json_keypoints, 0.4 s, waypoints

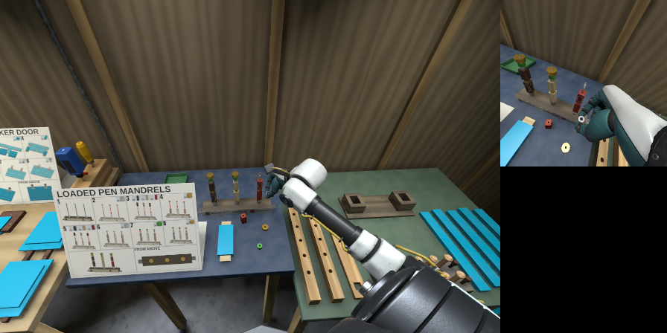R 465 -388 974, 19 32 -93, 87 -49 0, 2, tips 15 33 124, 16 57 125, 7 44 69, -10 41 61, -21 40 55. Base. Head -33 41. Camera 60 -52 1557, 63 -41 -66, -55 -84 0
{"arm": {"points": [442.2, -427.2, 1084.8, 455.0, -382.9, 973.5, 474.1, -393.8, 973.5], "thumb": [15.2, 33.3, 124.3], "index": [15.9, 56.8, 125.5], "middle": [6.7, 43.7, 68.6], "ring": [-10.3, 40.9, 60.8], "little": [-21.4, 40.2, 55.3]}, "base": [0.0, 0.0, 0.000], "head": [-0.579, 0.724]}

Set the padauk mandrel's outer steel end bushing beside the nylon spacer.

{"arm": {"points": [355.2, -403.4, 991.4, 368.5, -359.3, 880.2, 385.9, -369.1, 880.1], "thumb": [15.9, 38.2, 122.7], "index": [16.0, 52.8, 124.2], "middle": [6.6, 43.6, 69.2], "ring": [-10.5, 41.1, 60.5], "little": [-21.0, 40.1, 55.2]}, "head": [-0.577, 0.724]}
